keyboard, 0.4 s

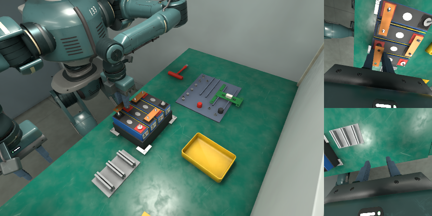R -335 434 210, 0 100 0, -59 0 -81, 46. L -162 481 480, -1 100 1, 81 1 -59, 23. Base. Camera 1425, -3 73 68, 100 4 0

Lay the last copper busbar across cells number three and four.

L> d1 f9 l1 x3
